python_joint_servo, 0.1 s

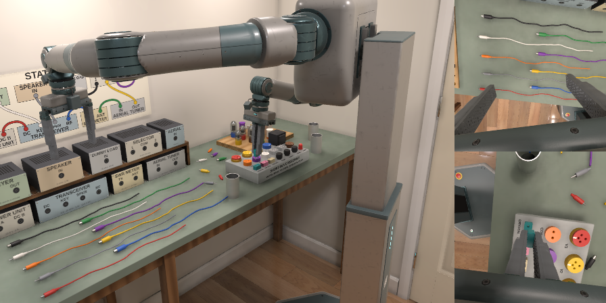R joints 27 36 -59 132 43 -102 0, 373 -131 950, 3 11 -99, 96 -28 0, 12. L joints 91 58 -97 79 -88 84 -160, 653 503 1142, 0 0 -100, 0 -100 0, 128. Torso joints 924. Base. Camera -340 1255 1577, 49 -79 -37, -86 -51 -3
right.servo_j([0.468, 0.626, -1.035, 2.306, 0.758, -1.783, -0.001])
right.gripper.move(0.012)
left.servo_j([1.588, 1.016, -1.701, 1.373, -1.541, 1.458, -2.785])
left.gripper.move(0.128)
torso.move(0.924)
base.move(0.000, 0.000, 0.000)

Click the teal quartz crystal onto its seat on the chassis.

right.servo_j([0.456, 0.616, -1.056, 2.293, 0.733, -1.765, -0.012])
right.gripper.move(0.000)
